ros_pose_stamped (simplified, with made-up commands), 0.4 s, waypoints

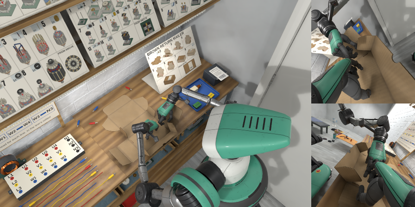R 496 -110 40, -22 16 -96, 7 99 15, 15, tips 17 26 107, 17 68 108, 7 44 71, -10 41 63, -21 39 56. L 509 -6 17, 8 1 -100, -14 99 0, 42, tips 13 -10 125, 15 -91 126, 6 -44 73, -10 -41 65, -21 -39 58. Base. Camera -110 576 1410, 44 -43 -79, -69 -73 1
right_pose: {position: {x: 0.4961, y: -0.1096, z: 0.0399}, orientation: {x: -0.029, y: -0.990, z: -0.077, w: 0.113}}
right_gripper: {position: 0.0147}
right_thumb: {thumb_x: 0.0175, thumb_y: 0.0259, thumb_z: 0.1068}
right_index: {index_x: 0.0171, index_y: 0.0675, index_z: 0.1078}
right_middle: {middle_x: 0.0066, middle_y: 0.0437, middle_z: 0.0708}
right_ring: {ring_x: -0.0096, ring_y: 0.0410, ring_z: 0.0625}
right_little: {little_x: -0.0214, little_y: 0.0392, little_z: 0.0564}
left_pose: {position: {x: 0.5089, y: -0.0062, z: 0.0173}, orientation: {x: -0.069, y: 0.997, z: 0.002, w: 0.041}}
left_gripper: {position: 0.0416}
left_thumb: {thumb_x: 0.0128, thumb_y: -0.0105, thumb_z: 0.1245}
left_index: {index_x: 0.0151, index_y: -0.0905, index_z: 0.1259}
left_middle: {middle_x: 0.0064, middle_y: -0.0437, middle_z: 0.0729}
left_ring: {ring_x: -0.0100, ring_y: -0.0405, ring_z: 0.0648}
left_little: {little_x: -0.0211, little_y: -0.0391, little_z: 0.0581}
base: {forward: 0.0000, left: 0.0000, turn_left: 0.000}

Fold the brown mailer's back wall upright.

right_pose: {position: {x: 0.4976, y: -0.1096, z: 0.0525}, orientation: {x: -0.029, y: -0.990, z: -0.077, w: 0.113}}
right_gripper: {position: 0.0146}
right_thumb: {thumb_x: 0.0173, thumb_y: 0.0257, thumb_z: 0.1063}
right_index: {index_x: 0.0171, index_y: 0.0677, index_z: 0.1078}
right_middle: {middle_x: 0.0066, middle_y: 0.0436, middle_z: 0.0733}
right_ring: {ring_x: -0.0096, ring_y: 0.0406, ring_z: 0.0658}
right_little: {little_x: -0.0213, little_y: 0.0390, little_z: 0.0593}
left_pose: {position: {x: 0.5089, y: -0.0012, z: 0.0007}, orientation: {x: -0.071, y: 0.997, z: 0.003, w: 0.035}}
left_gripper: {position: 0.0512}
left_thumb: {thumb_x: 0.0150, thumb_y: -0.0021, thumb_z: 0.1251}
left_index: {index_x: 0.0149, index_y: -0.0916, index_z: 0.1257}
left_middle: {middle_x: 0.0064, middle_y: -0.0437, middle_z: 0.0721}
left_ring: {ring_x: -0.0100, ring_y: -0.0405, ring_z: 0.0650}
left_little: {little_x: -0.0208, little_y: -0.0391, little_z: 0.0581}
base: {forward: 0.0001, left: 0.0000, turn_left: 0.000}
